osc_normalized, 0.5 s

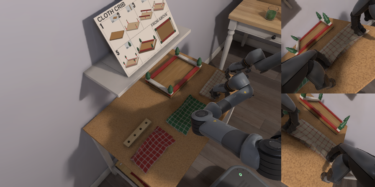R 525 -317 28, -17 -3 -99, 97 20 -17, 45, tips 16 16 123, 26 77 125, 6 77 124, -13 40 67. L 480 -134 28, -18 -1 -98, -98 -13 18, 44, tips 17 -16 124, 26 -77 124, 6 -77 124, -13 -40 66. Base. Camera 106 648 1058, 54 -33 -77, -61 -79 -9

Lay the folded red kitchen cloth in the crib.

[-0.055, -0.006, 0.147, 0.000, 0.000, 0.000, 0.07, 0.000, 0.000, 0.000, 0.000, 0.000, 0.000, 0.000, 0.000, 0.000, 0.000, 0.000, 0.000, -0.059, -0.010, 0.138, 0.000, 0.000, 0.000, 0.08, 0.000, 0.000, 0.000, 0.000, 0.000, 0.000, 0.000, 0.000, 0.000, 0.000, 0.000, 0.000, 0.000, 0.000, 0.000]
